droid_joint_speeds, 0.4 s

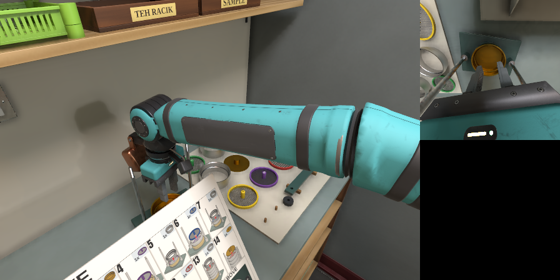R joints -23 10 90 0 80 -4, 705 273 937, 0 0 -100, -46 89 0, 32. Base. Camera 252 413 1407, 71 -43 -56, -54 -84 -3

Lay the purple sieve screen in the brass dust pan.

[0.05, -0.07, -0.09, 0.00, 0.15, 0.23, 0.71, 0.000, 0.000, 0.000]
